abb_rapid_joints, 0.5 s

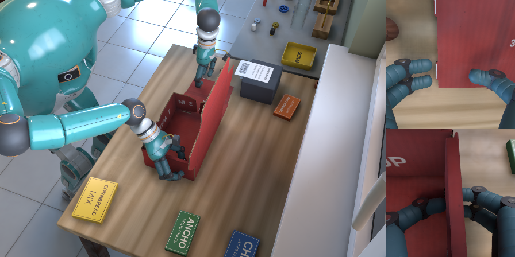R joints 133 63 -101 108 61 -61 163, 644 -120 17, 62 3 -79, 19 -97 11, 4, tips 0 -12 127, 12 10 131, -12 8 130. L joints 104 83 -61 112 -80 86 -24, 495 240 12, 2 -11 -99, 20 -97 12, 44, tips 0 31 129, 12 -30 130, -12 -30 130. Torso joints 301. Base. Camera 1011 -631 1000, -34 53 -78, 84 54 0
T_ROB_R: MoveAbsJ [132.8,62.6,-100.8,108.1,61.2,-61.2,163.3], vmax, fine, tool0;
T_ROB_R: g_MoveTo 4.3;
T_ROB_R: Set_thumb [0.0,-12.4,127.5];
T_ROB_R: Set_index [11.5,9.6,130.9];
T_ROB_R: Set_middle [-11.5,8.4,130.4];
T_ROB_L: MoveAbsJ [103.7,83.1,-61.2,112.2,-80.4,86.5,-24.0], vmax, fine, tool0;
T_ROB_L: g_MoveTo 43.9;
T_ROB_L: Set_thumb [0.0,31.0,129.4];
T_ROB_L: Set_index [11.5,-29.7,130.4];
T_ROB_L: Set_middle [-11.5,-30.3,130.1];
Set_torso [300.9];
Set_base [0.0,0.0,0.0];

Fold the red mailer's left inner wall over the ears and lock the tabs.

T_ROB_R: MoveAbsJ [130.9,62.2,-101.7,108.4,56.4,-59.7,165.8], vmax, fine, tool0;
T_ROB_R: g_MoveTo 0.0;
T_ROB_R: Set_thumb [0.0,3.3,117.2];
T_ROB_R: Set_index [11.5,-8.2,120.4];
T_ROB_R: Set_middle [-11.5,-8.6,120.1];
T_ROB_L: MoveAbsJ [102.9,82.7,-61.6,111.8,-81.1,85.8,-24.3], vmax, fine, tool0;
T_ROB_L: Set_thumb [0.0,31.5,129.1];
T_ROB_L: Set_index [11.5,-29.8,130.3];
T_ROB_L: Set_middle [-11.5,-29.7,130.0];
